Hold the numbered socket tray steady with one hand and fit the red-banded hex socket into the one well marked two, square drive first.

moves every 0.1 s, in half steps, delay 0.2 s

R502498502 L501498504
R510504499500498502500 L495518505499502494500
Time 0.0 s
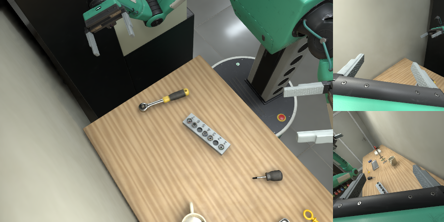C565 R454665379533517407409532473110e472729473 L555630308401517500506534594110e628709292

R523512493501494506500 L487550506498506484500
R543528482506488511500 L478582509500512474500
R565544469510482516500 L476602513501514468500
R580556463509480520500 L476612515501516464500
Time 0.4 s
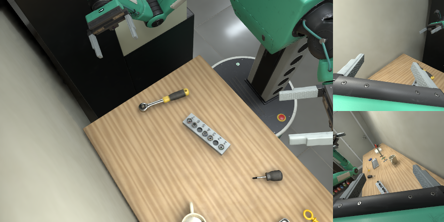C565 R457667378535519408409529471110e473730473 L553637309403525503512533594110e628711293

R582560463509478522500e517514478 L479614517501516464500
R580560465509478522500e518512476 L481614518501516468500
R578562465511478520460e516508476 L481614520502518470466
R574566466511478520460e513506478 L481612520504518470500
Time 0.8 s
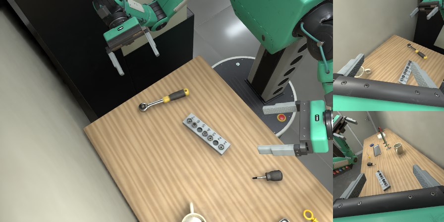C565 R473679369545531416411519459110e475732470 L547661311413548514530528591110e630718297

R571568468511478520460e513506478 L483610522504518472500e543512522
R569570468511478520466e513506478 L483608522505518477500e547510523
R569572468509478522500e514504476 L485608522507520479500
R561578468509478522500e513506478 L485608522508520483500
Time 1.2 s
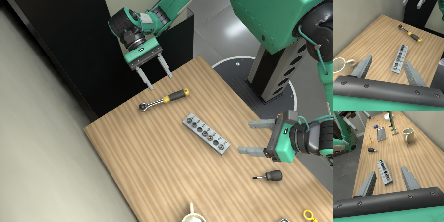C565 R489694361552545428416511446049e478734465 L543685315428564526547517587076e635725303

R555582471511478520500e513504478 L484608524508520487500
R548580477509480520500e513504480 L488606527508518489500
R539574479508482517500e512502484 L490606529507518491500
R528558486506486513500e508502487 L492588525507514495500
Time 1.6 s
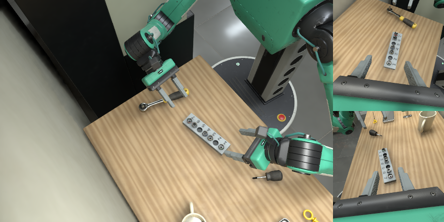C565 R502711354555558440425503434044e481735461 L539709319440569541561506579076e639732310

R515538492505492509500e503500490 L495560520504510499500
R506520499503496505500e501500494 L498532512
L499510506
L500500502500500500500
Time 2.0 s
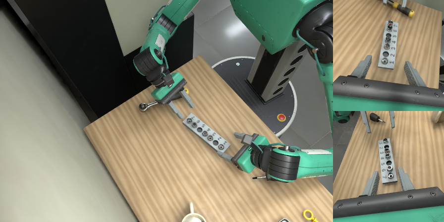C565 R507722351555565448431500427044e483736458 L538726324447569549568500573076e641738318

hold
L502496502
hold
hold
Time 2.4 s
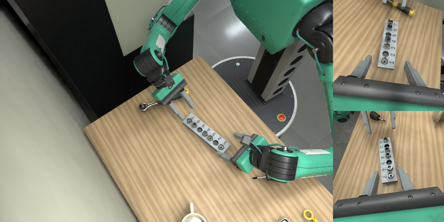C565 R507723351555566449432500427044e483736458 L538727324447569549568500573076e642739318

R501496504 L501496504
L501494504
hold
hold
hold
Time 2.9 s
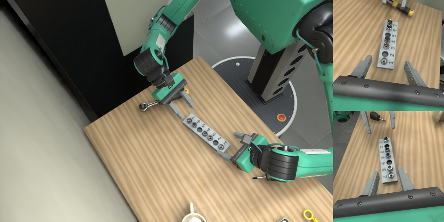C565 R507722351555566448432500427044e483736458 L538726324447569549568500573076e642739318

R507506495 L493508509500500500486
R514516488498500500488 L484518514
R516532486 L484532514
R512540490 L488540510
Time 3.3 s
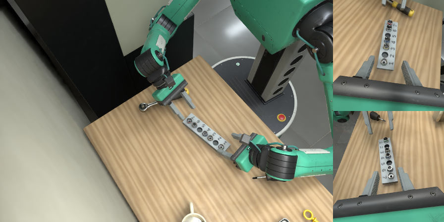C565 R508723350555565448432500427042e484736458 L537727325447569549568500573062e641739318

R509540495 L493540507
R504534501 L497534504500498500500
R500524502 L500524502
R500514502 L500514502
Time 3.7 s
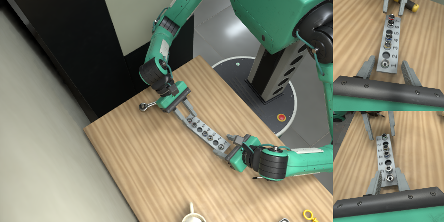C565 R510732348555565448432500427032e486739458 L534735327447569549568500573062e641742322

R502506502
L502500502
hold
L502498502498500500472
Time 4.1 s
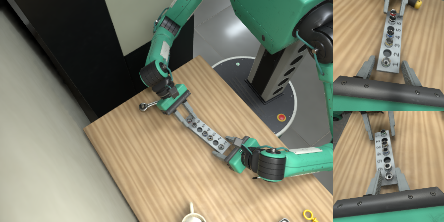C565 R510735348555565448432500427032e487740459 L534738327447569549568500574062e643743323

R500498502
hold
hold
hold
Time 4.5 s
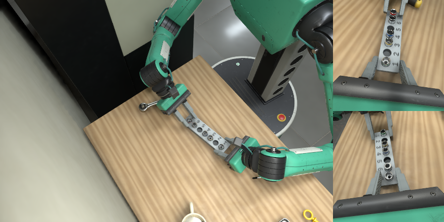C565 R510735348555565448432500427032e487740459 L534739327447569548568500574049e643743323

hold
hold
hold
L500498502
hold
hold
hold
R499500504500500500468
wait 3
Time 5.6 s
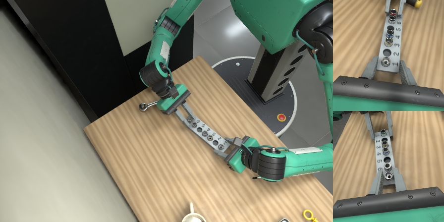C565 R510735348555565448432500427017e487740459 L534739327447569549568500573049e643743323

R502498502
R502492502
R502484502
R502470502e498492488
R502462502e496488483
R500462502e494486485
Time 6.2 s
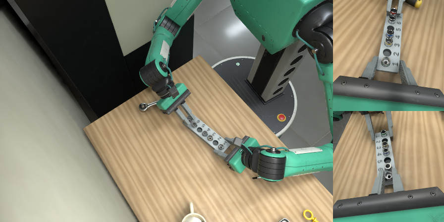C565 R510734348555565448432500427017e487740459 L534739327447569549568500573049e643743323

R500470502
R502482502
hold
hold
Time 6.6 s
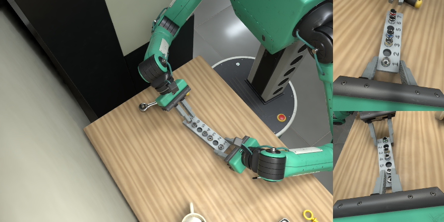C565 R510727348555565448431500427001e486737457 L534739327447569549568500573049e643743323

hold
R502498502500500500532
hold
hold
hold
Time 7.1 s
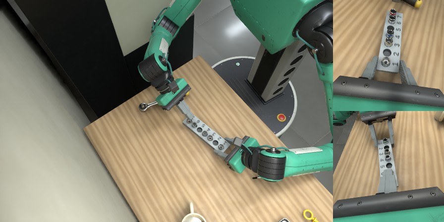C565 R510726348555565448431500427000e486737456 L534739327447569549568500573049e643743323

hold
R500506502
R500520502
R500532502
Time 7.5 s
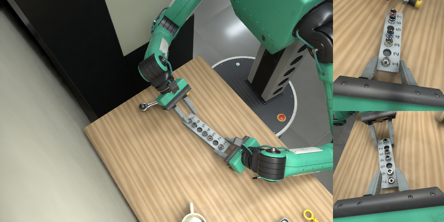C565 R510726348555565448432500427032e486737456 L534739327447569549568500573049e643743323

R500538502
R500532502
R500520502
R502510502
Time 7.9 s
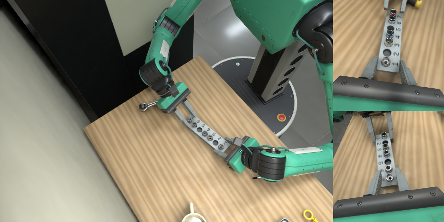C565 R510733348555565448432500427032e487739458 L534739327447569549568500573049e643743323

hold
hold
hold
R500500502500498500468
hold
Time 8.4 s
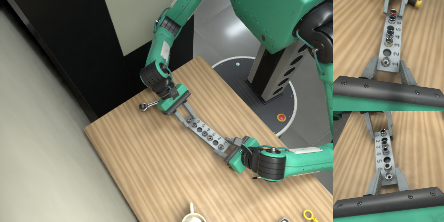C565 R510735348555565448431500427032e488740459 L534739327447569549568500573049e643743323

hold
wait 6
R502494502
R502490502
R502482502
